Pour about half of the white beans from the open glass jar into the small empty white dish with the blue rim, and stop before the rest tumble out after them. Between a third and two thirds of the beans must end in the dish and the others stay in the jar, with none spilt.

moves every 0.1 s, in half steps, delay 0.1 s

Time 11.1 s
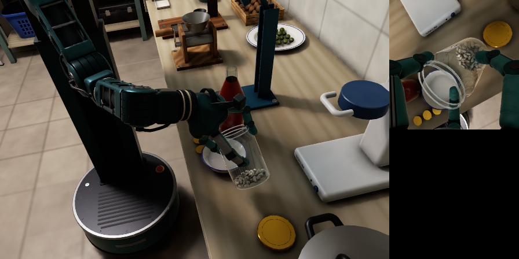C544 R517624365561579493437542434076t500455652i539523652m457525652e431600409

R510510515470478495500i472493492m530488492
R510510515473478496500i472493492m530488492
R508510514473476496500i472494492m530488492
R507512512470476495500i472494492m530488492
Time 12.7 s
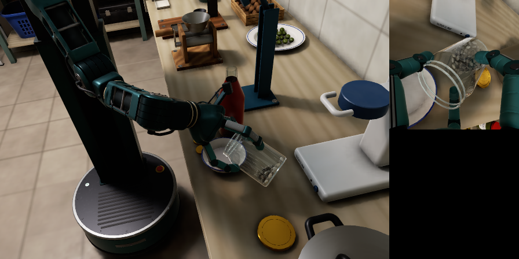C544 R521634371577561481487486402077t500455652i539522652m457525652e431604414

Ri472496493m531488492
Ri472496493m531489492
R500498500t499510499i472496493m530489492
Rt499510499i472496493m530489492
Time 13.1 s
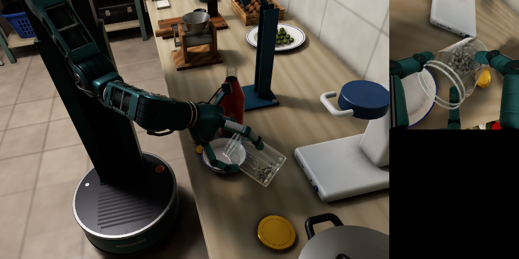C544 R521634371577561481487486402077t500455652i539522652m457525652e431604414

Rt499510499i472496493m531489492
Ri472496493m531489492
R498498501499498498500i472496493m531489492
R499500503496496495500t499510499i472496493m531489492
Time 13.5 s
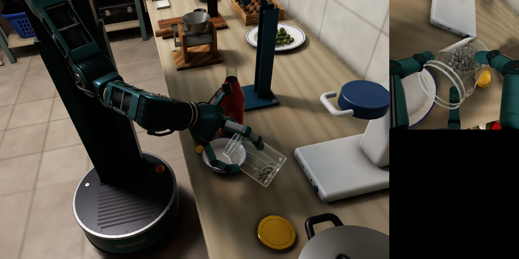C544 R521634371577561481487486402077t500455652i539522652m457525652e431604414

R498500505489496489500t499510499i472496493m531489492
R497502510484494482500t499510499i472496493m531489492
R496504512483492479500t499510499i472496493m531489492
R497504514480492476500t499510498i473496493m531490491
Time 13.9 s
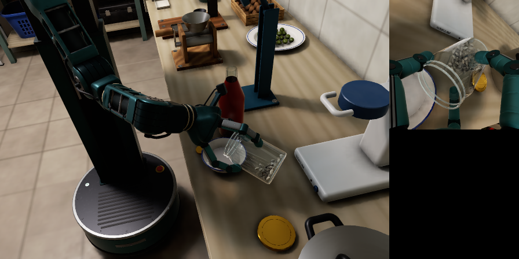C544 R521634372584550480490478403077t500455652i539522652m457525652e428608417

R495502515481494473500t499510498i473496493m531490491
R494502513483494472500t499509498i473496493m531490491
R494502511483492474500t499509499i473496493m531490492
R491502510483492474500t499509499i473496493m531490492
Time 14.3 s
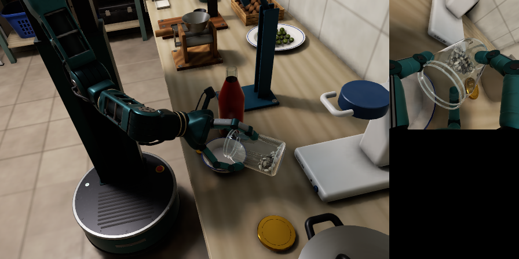C544 R521634375593530479489467406077t500455652i539522652m457525652e423613422

R490502508483492474500t499509499i473496493m531490492
R490502508487492477500t499509498i473496493m532490491
R490498508487494479500t499509498i473495493m532490491
R491498506488498481500t499509499i473495493m532490492
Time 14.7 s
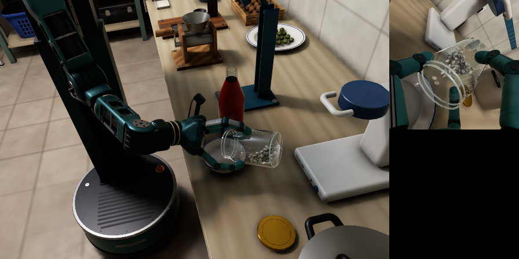C544 R519634377598511482488459409077t500455651i539522652m457525652e420615423

R491498506491498482500t499509499i473495493m531491492
R493498505492498484500t499509499i473495493m531491492
R493500505492500486500t499509499i473495493m532490491
R493500503494500490500t499509499i473495493m532490491
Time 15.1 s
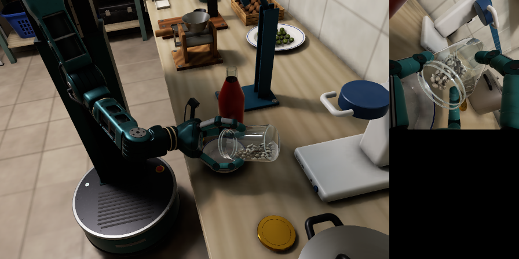C544 R517634378598498483484455412077t500455652i539522652m457525652e418616424

R494498502494500491500t499509499i473495493m532491491
Rt499509499i473495493m531491492
R499498503499500496500t499509499i473495493m531491492
Rt500520496i474485492m531482491
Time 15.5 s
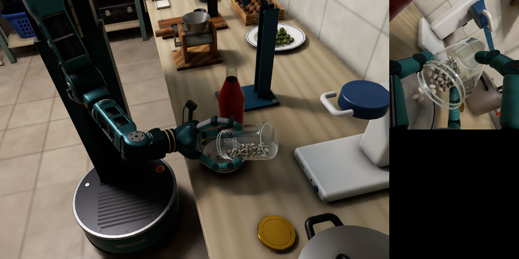C544 R517634378598494483482454413077t500455652i539522652m457525652e418617425

hold
hold
hold
hold
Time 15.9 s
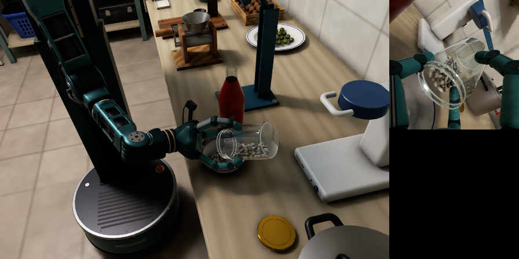C544 R517634378598493483482454413076t500456652i539522652m457525652e418617425

hold
hold
hold
hold
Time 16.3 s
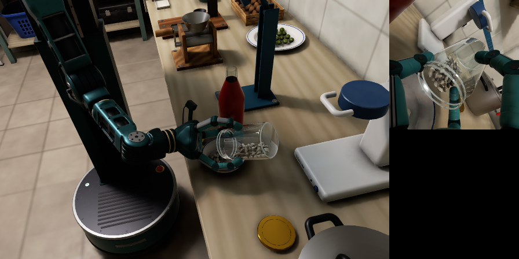C544 R517634378598493483482454413076t500456652i539522652m457525652e418617425

R477498513
R463500521499502498500
R488500507
R525496488
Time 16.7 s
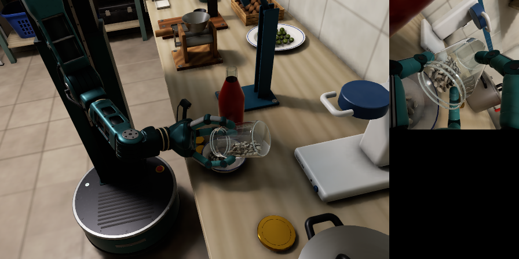C544 R513634381598493482481454413076t500456652i539522652m457525652e414620428

R528496485
R512502493
hold
hold
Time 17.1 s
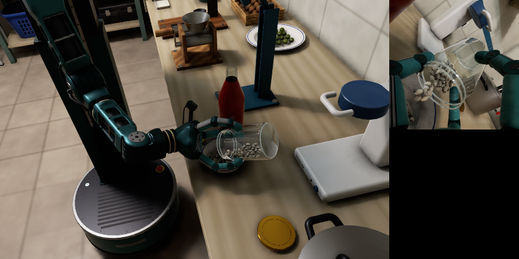C544 R517634378598493482481454413076t500456652i539522652m457525652e417617425

hold
hold
hold
hold
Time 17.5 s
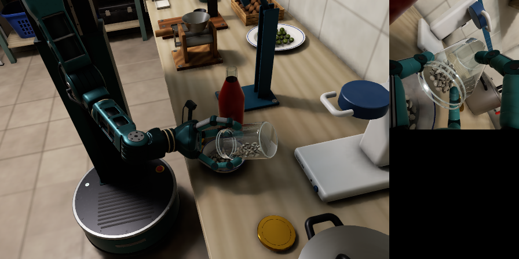C544 R516634378598493482481454413076t500456652i539522652m457525652e417617425

hold
hold
hold
hold
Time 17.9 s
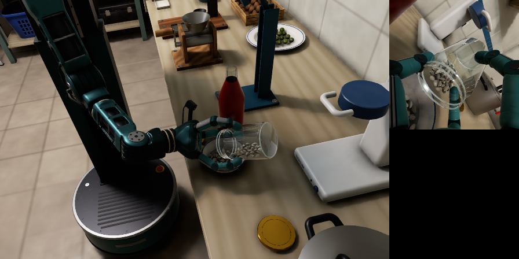C544 R516634378598493482481454413076t500456652i539522652m457525652e417617425

R479498513
R465498520
R490498506
R525496486
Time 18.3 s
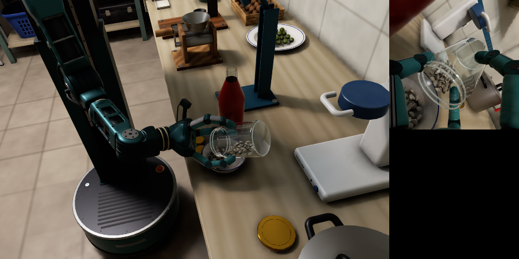C544 R513634381598493482481454413076t500456652i539522652m457525652e414620428

R528498485
hold
hold
hold
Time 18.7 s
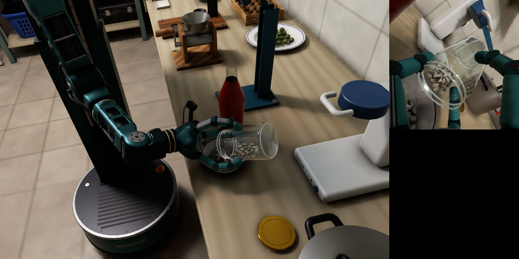C544 R517634378598493482481454413076t500456652i539522652m457525652e417617425

hold
hold
hold
hold
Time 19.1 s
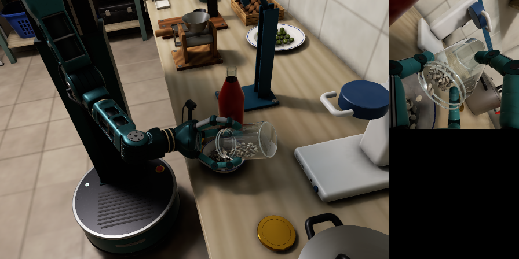C544 R516634379598493482481454413076t500456652i539522652m457525652e417617426

hold
hold
hold
hold
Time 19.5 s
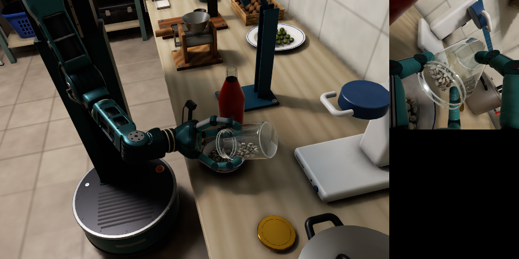C544 R516634379598493482481454413076t500456652i539522652m457525652e417617426

hold
hold
hold
hold
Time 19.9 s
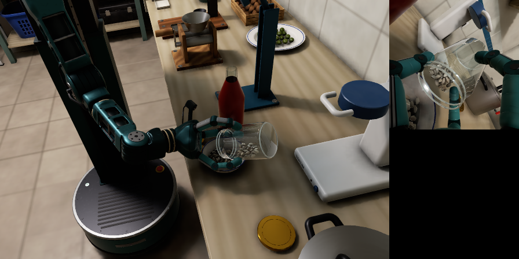C544 R516634379598493482481454413076t500456652i539522652m457525652e417617426

hold
R502498499501500504500
R505498496506500510500
R510498494512500519500
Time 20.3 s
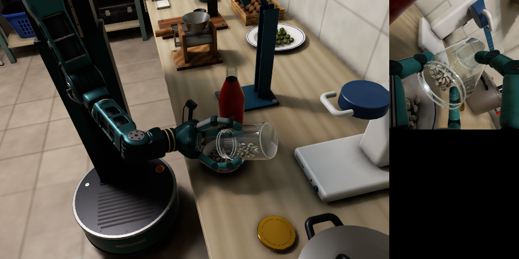C544 R517634378598497482482455412076t500456652i539522652m457525652e418617425

R512498493515500526500
R513496490515504528500
R512498491516508530500
R512494491518510529500
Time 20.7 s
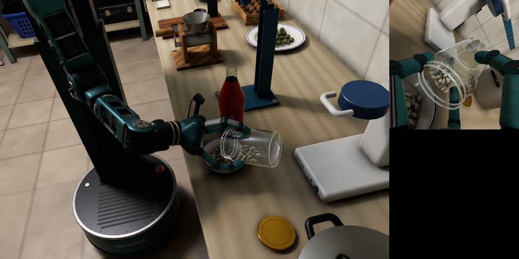C544 R520635376596520480489463408076t500456652i539522652m457525652e421615423

R509492490518512529500
R507492486518514529500
R506492487519514527500
R504490488520514524500
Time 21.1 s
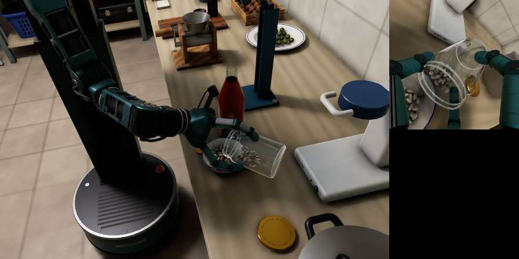C544 R521634373586544476486474404076t500456652i539522652m457525652e426611420

R504490488520516524500
R503486492524520516500
R503482497527522509500
R501480497527522504500
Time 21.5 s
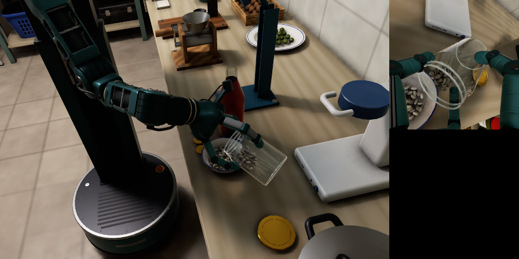C544 R522632372576560474475489404076t500456652i538522652m457525652e430607418

R500478496527522504500
R498482494527522504500
R495482493527522504500
R494482491529524503500
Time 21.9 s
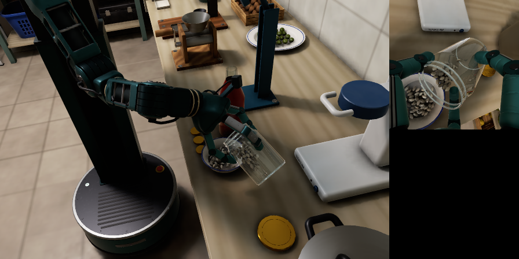C544 R521629370569568476459508409076t500456652i538522652m457525652e431606416

R494482490527524502500
R491484488527522502500
R490484487527522504500
R488484485527524504500
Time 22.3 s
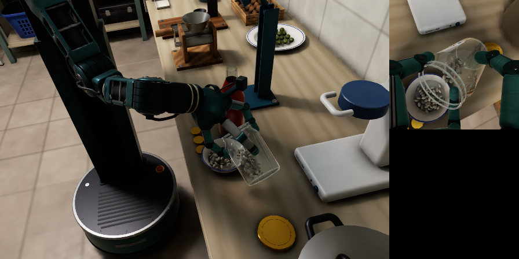C544 R520625368562575480444525421076t500456652i538522652m457525652e432604414

R487486484527524504500
R484488482529524503500
R484490481527522504500
R484490481527522504500
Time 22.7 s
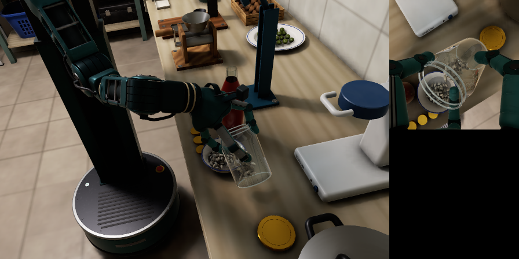C544 R517623364556581486430538439075t500456652i538522652m457525652e431601411

R481492480527524504500
R479496478527524504500i473485492
R478496477527524504500
R478498477527524504500
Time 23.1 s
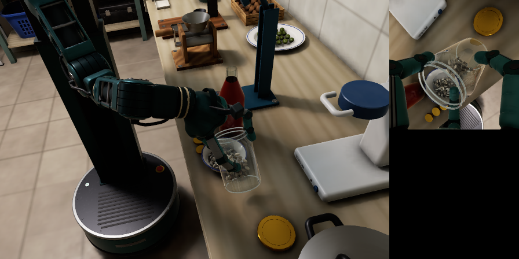C544 R512623360552585495420546462075t500456652i538522652m457525652e430599407

R478504477527522504500
R478508477527522504500
R477510475527524504500
R478514477527524504500
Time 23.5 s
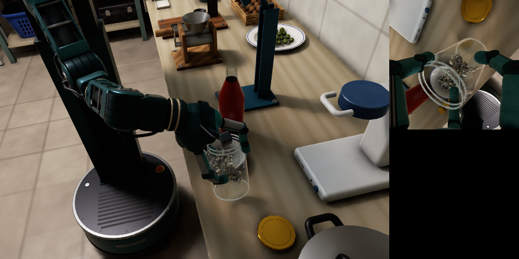C544 R508625355549587505414549487075t500456652i538522652m457525652e429597404

R479520478527522504500
R481526480527522504500
R484532481526522505500
R489534487519516503500
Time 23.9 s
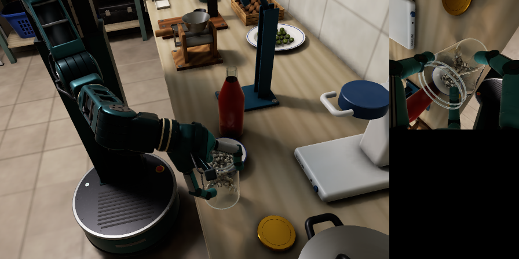C544 R503631350547587515412546512075t500456652i538522652m457525652e427594400

R493530494512510502500
R497520497
R498510501
R500502500500500500500
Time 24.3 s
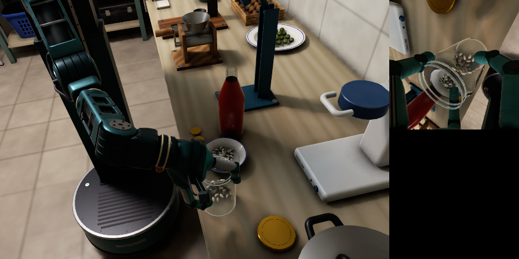C544 R503636349547586517412544519075t500456652i538522652m457525652e427594400

hold
hold
Ri473486491
hold
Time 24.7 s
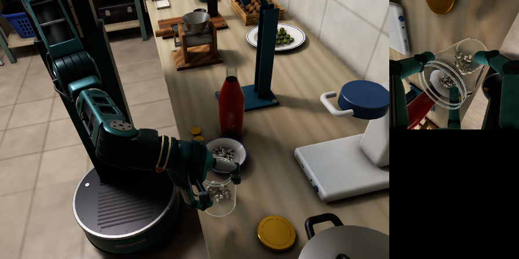C544 R503636349547586518412544519075t500456652i538522652m457525652e427593400

hold
hold
Ri473486491
R498500501t500514497i479489494m524486494
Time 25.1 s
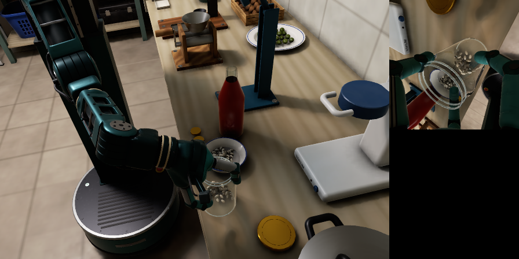C544 R503636349547586518412544519076t500456652i539522652m456525653e427593400

Rt500505499i493496499m509495499
Rt500499500i501500500m499500500
Rt500499500
Rt500498500i501501500m499501500
Rt500498500i502501500m499501500
Rt500493500i506503500m496503500
Rt500486500i512507500m491505500
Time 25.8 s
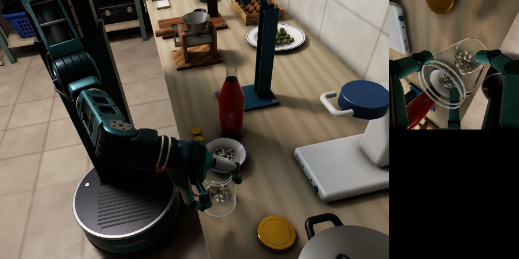C544 R503636349547586518412544519084t500452652i542524652m453527653e427593400

Rt500481500i514508500m487507500
R500500500t500488501m491505500
Rm497502500
Rm501499500
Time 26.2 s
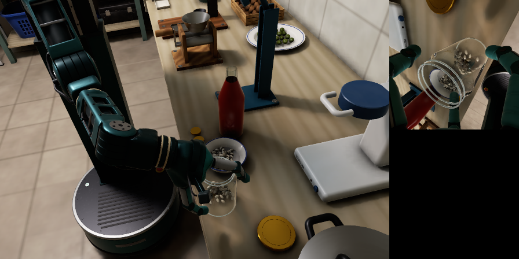C544 R503636350547586518412544519114t500435653i555532653m443533653e427593400

R500498500i502501500m501500500
R497492499t500494500i506504500m495503500
R493482498t500488500i511506500m490506500
R488466496t500486500i514508500m486508500
R483450494t500489500i512507500m488507500
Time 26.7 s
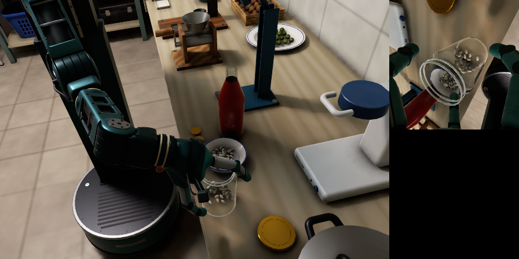C544 R502633349547586518412544519130t500426653i563537653m436537653e426594400

R479438491t500493500
R477430490t500494500m498501500
R477428490t500497500
R477436492
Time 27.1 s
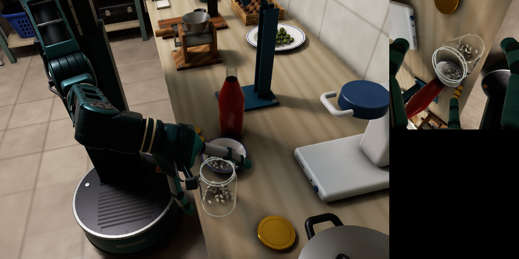C544 R497619347547586517412544519148t500415653i573542653m427542653e424592397

R483452494
R488468496
R495486498
hold
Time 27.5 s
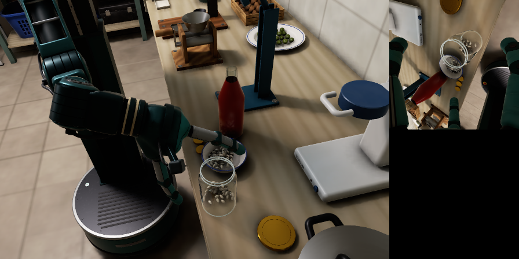C544 R494610346547586517412544519148t500415653i573542653m427542653e423590395

hold
hold
hold
hold
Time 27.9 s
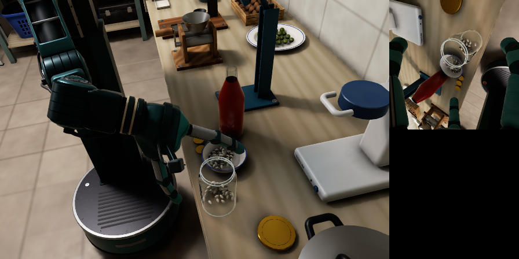C544 R494610346547586518412544519148t500415653i573542653m427542653e424590395

hold
hold
hold
hold
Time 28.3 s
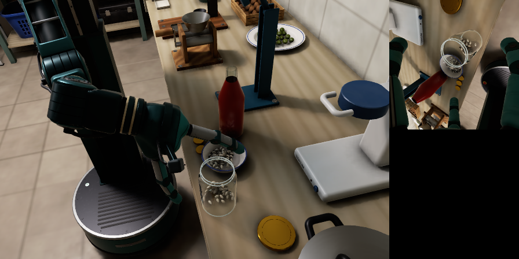C544 R494610346547586518412544519148t500415653i573542653m427542653e424590395

done
